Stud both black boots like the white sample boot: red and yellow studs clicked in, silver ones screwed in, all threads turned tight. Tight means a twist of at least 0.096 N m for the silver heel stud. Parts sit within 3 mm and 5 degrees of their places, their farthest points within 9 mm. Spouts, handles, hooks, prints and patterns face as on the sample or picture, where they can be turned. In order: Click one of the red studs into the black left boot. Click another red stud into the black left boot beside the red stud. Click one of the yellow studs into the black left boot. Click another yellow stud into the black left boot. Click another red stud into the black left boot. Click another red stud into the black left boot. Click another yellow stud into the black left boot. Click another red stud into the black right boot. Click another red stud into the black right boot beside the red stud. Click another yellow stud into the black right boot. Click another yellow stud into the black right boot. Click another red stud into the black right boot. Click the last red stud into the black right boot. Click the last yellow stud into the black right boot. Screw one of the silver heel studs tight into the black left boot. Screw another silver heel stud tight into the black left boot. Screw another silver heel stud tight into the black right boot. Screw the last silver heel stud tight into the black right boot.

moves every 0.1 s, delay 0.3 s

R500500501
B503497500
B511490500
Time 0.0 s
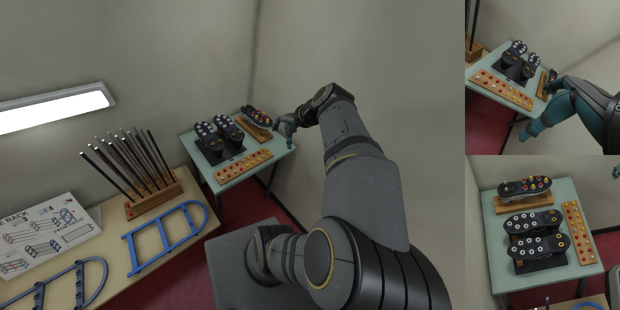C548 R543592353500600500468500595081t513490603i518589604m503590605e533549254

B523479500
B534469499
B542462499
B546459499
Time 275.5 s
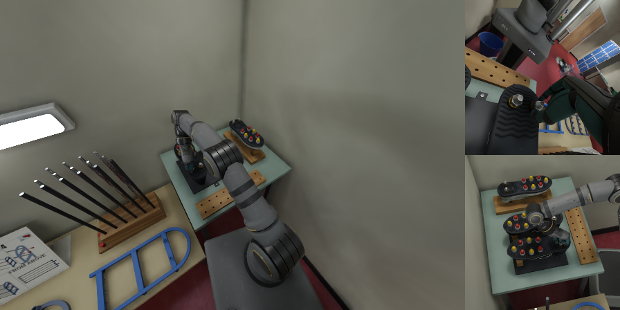C548 R455638353500600500522500402009t513524605i513555606m505537562e493581317

R500500501500500500500t501505498i501493498m500500499
Rt501509497i502488497m500500497
Rt501512497i502486496
R501499500500503500500t501513496i502485495m500500497
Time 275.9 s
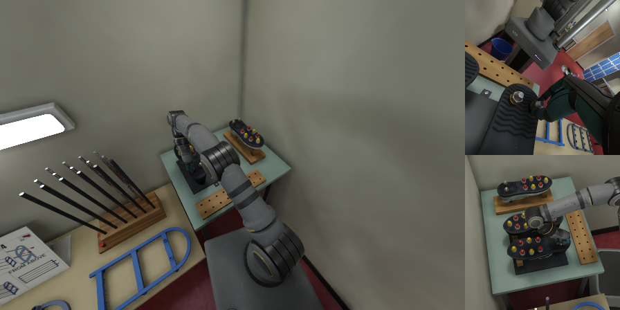C548 R455638353500600500525500403006t512527605i513555606m505537562e492580316

R501499500500521500500t502517494i503481493m500500497
R501499501500543500500
R501499501500560500500t502518493i504480492m500500497
R501499501500566501500
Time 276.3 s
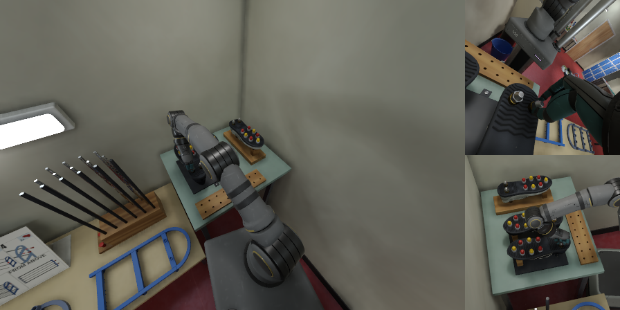C548 R455638353500600500524500403004t513528604i513553605m505537559e493580316

R501499500500568501500e525458474
R501499500500568500500m500500498
R501499500500568500500t506518493m500500498
R501499500500567500500
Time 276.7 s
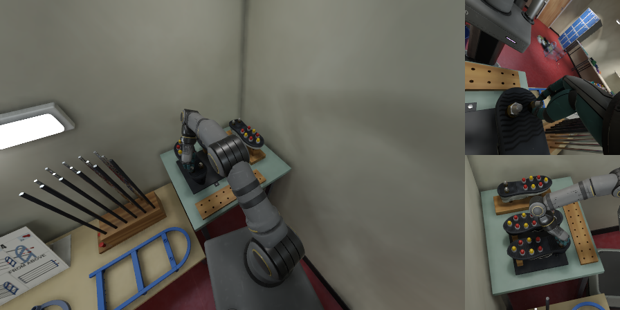C548 R455638353500600500467500406004t512528604i517552606m505537556e499571314

R501499500500568501500
R500499500500567500500t508519493m500501499
R500500500500567500500
R501500500500565499500
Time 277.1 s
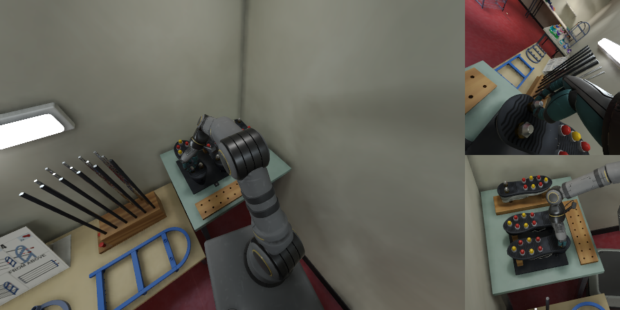C548 R455638353500600500405500469003t510528604i519551605m505537554e509555298

R500500500501557500500t509519493
R500500500501547500500
R499500500501539500500e488499478
R498500500500537500500t509519493i498481492
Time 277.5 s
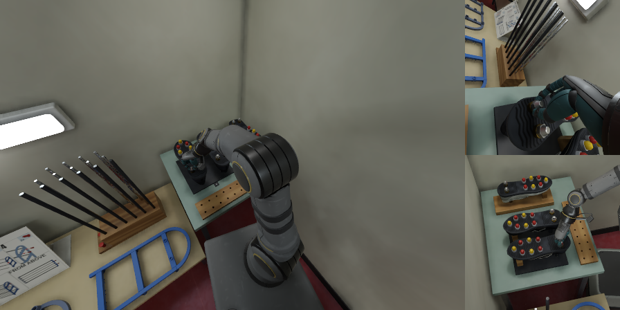C548 R455638353501600499412501548004t511528604i519551605m505538553e515549286

R498501500500538499500
R498500501501541499500
R498499501502544498500
R498499501502552498500t509520492
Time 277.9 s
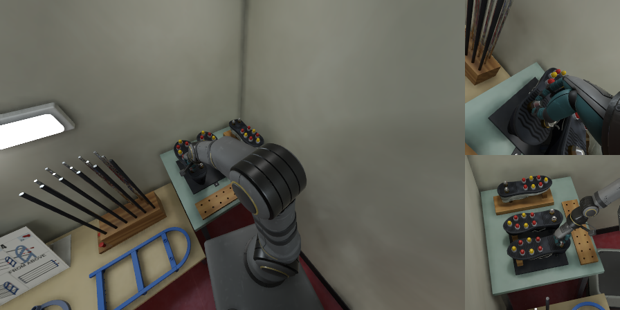C548 R455638353500600499446501584004t512528604i518551605m505538553e509550278

R498499501502559499500
R497499501501565499500
R497499502501567499500
R497499502500568499500
